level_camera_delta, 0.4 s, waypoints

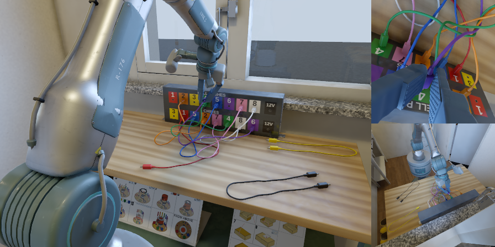R 54 307 921, -7 91 41, -97 -15 18, 10. Base. Camera 460, -1 40 91, 100 3 0

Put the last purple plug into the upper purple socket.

R571524477500518499490 B500500500
